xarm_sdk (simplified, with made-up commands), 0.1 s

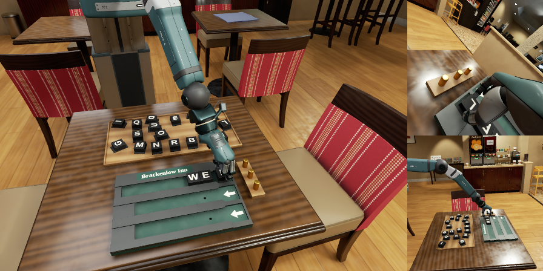R 723 218 791, -3 5 -100, 98 21 -2, 22, tips 16 21 124, 15 73 125, 7 45 65. Camera 1182 -1 1328, -74 25 -62, 32 95 1
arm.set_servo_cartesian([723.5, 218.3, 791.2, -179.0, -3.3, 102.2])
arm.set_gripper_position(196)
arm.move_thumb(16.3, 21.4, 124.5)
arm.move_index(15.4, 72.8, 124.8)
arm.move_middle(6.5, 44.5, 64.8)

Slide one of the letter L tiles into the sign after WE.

arm.set_servo_cartesian([722.9, 214.5, 790.5, -178.2, -3.4, 101.6])
arm.set_gripper_position(62)
arm.move_thumb(16.3, 26.1, 123.9)
arm.move_index(15.3, 67.6, 124.2)
arm.move_middle(6.6, 44.6, 64.8)
